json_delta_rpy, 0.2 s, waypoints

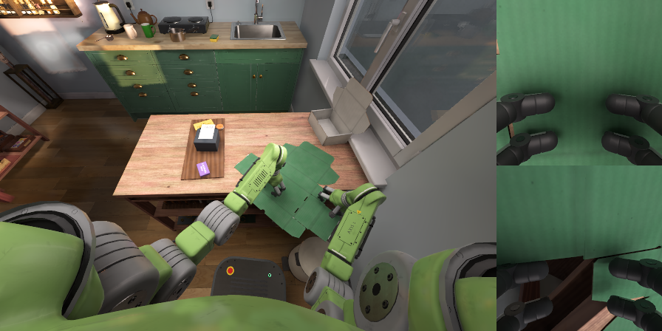R 437 -341 786, 33 5 -94, 59 77 24, 47, tips 18 -32 130, 18 32 131, -18 32 131, -18 -32 131. L 486 -69 781, -4 -5 -100, -64 -77 7, 40, tips 18 28 131, 18 -27 130, -18 -26 130, -18 28 131. Base. Camera 103 6 1518, 57 5 -82, 9 -100 0

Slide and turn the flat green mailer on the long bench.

{"right": {"position": {"x": 5.6, "y": 1.2, "z": 3.1}, "rotation": {"roll": 2.0, "pitch": 0.7, "yaw": 0.0}, "grip": 0.37, "thumb": {"thumb_x": 0.1, "thumb_y": 0.8, "thumb_z": 0.2}, "index": {"index_x": 0.0, "index_y": 0.2, "index_z": 0.0}, "middle": {"middle_x": 0.0, "middle_y": 0.2, "middle_z": 0.0}, "ring": {"ring_x": 0.0, "ring_y": -0.2, "ring_z": 0.0}}, "left": {"position": {"x": -1.2, "y": 1.0, "z": -3.5}, "rotation": {"roll": 0.1, "pitch": 0.2, "yaw": -0.4}, "grip": 0.32, "thumb": {"thumb_x": 0.0, "thumb_y": 0.1, "thumb_z": 0.0}, "index": {"index_x": 0.0, "index_y": -1.2, "index_z": 0.8}, "middle": {"middle_x": 0.0, "middle_y": -4.9, "middle_z": 3.1}, "ring": {"ring_x": 0.0, "ring_y": 0.3, "ring_z": 0.1}}, "base": {"forward": 0.1, "left": 0.2, "turn_left": 0.0}}
